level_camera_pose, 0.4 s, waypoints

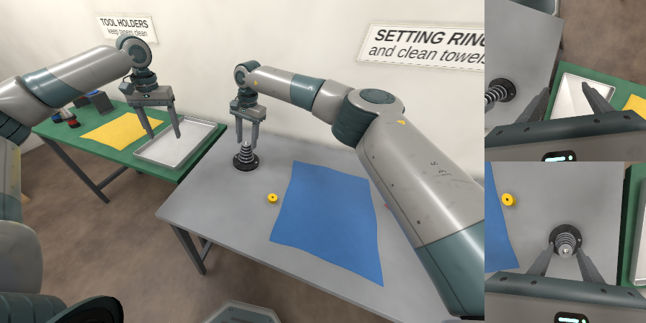R 18 422 562, 0 100 0, -80 0 60, 59. L -282 353 520, 0 100 0, -100 0 -5, 85. Base. Camera 1351, 0 68 73, 100 0 0
R505605391500600500420500560059 L429588380500600500400500495085 B500500500

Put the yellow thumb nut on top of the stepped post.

R511592388500600500420500560059 L444587374500600500401500489060
